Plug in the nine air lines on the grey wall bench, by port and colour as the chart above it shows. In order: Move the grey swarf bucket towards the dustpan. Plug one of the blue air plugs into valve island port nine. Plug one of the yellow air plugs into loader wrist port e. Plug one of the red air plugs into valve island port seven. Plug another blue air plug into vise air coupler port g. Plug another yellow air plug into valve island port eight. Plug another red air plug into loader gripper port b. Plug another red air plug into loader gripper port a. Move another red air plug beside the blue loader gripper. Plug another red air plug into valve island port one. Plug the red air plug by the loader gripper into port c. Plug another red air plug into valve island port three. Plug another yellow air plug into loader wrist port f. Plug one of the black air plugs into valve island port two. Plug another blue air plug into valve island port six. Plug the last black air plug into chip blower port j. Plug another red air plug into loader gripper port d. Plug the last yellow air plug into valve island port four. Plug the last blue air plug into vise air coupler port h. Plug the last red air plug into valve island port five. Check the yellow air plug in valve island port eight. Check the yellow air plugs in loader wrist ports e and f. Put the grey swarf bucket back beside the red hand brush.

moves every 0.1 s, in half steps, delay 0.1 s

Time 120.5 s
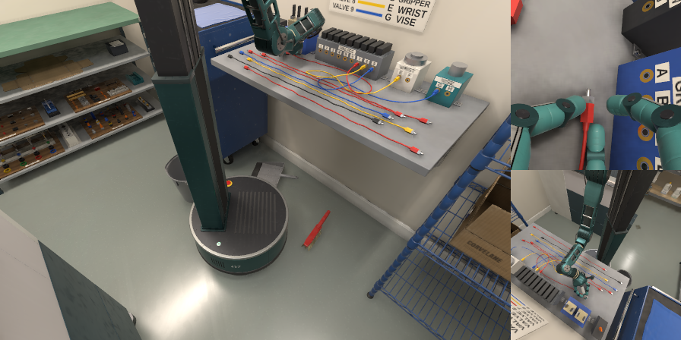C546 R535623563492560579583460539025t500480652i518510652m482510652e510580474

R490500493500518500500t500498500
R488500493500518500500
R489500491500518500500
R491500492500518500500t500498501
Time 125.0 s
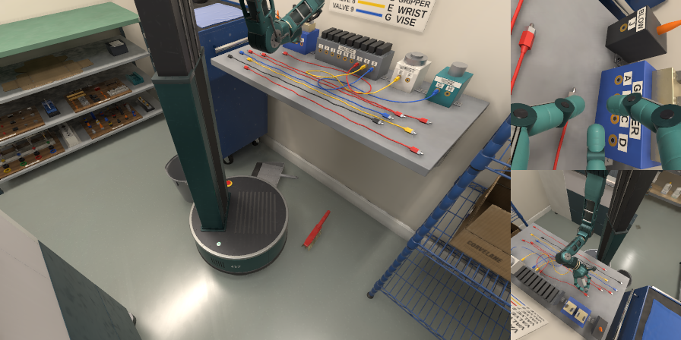C546 R533607555488559580579457544026t500479652i518510652m482510652e509574470

R528514495520454494500
R528518497518456495500
R523524497512460497500
R513532499504472500500
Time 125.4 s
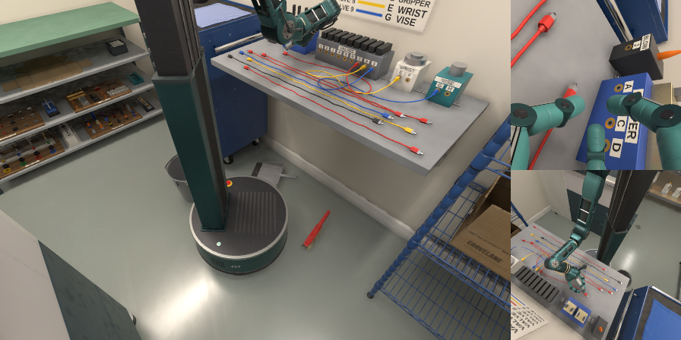C546 R538611554464550579562449560026t500479652i518510652m482510652e519568476

R506536501498484504500
R500526500
hold
hold
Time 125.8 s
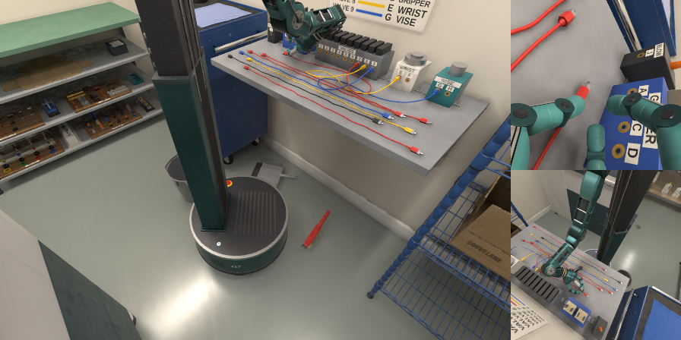C546 R538616554458549576558450564026t500479652i518510652m482510652e524565480

hold
hold
hold
R490510518491498500500
R479520532483498499500
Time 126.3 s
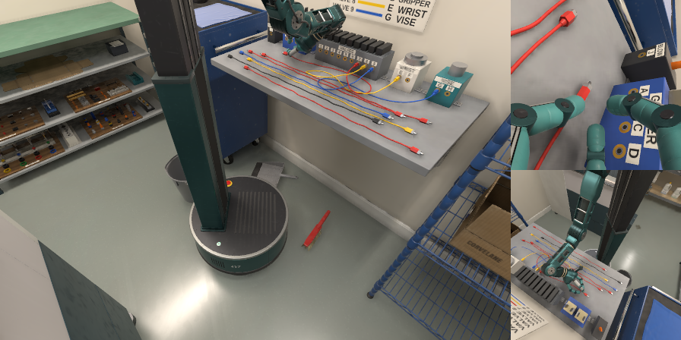C546 R538616554458550576558450565025t500479652i518510652m482510652e524564481

R474528539478498499500
R477534534480500500500
R487532520487500499500
R496526505
